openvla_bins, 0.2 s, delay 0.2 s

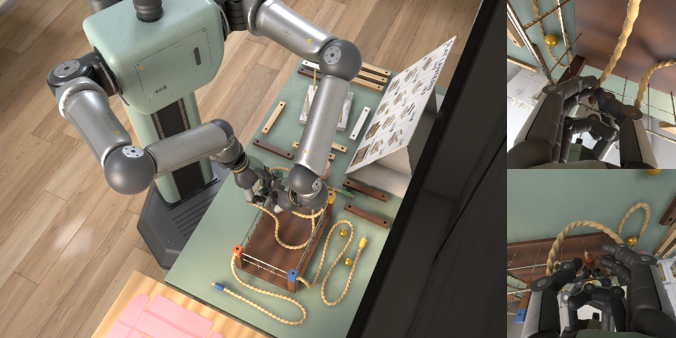R 32 62 1549, 45 50 74, 39 -85 34, 26, tips 0 -23 145, 23 24 147, 0 21 146, -23 -21 97. L 65 74 1539, -34 6 94, -36 91 -19, 2, tips 0 12 146, 23 -2 142, 0 -8 146, -23 22 98. Base. Camera 1442, -6 -52 -85

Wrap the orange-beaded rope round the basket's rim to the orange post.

128 128 128 128 128 128 54 128 128 128 128 128 128 128 128 128 128 128 128 128 128 128 128 128 128 0 128 128 128 128 128 128 128 128 128 128 128 128 128 128 128
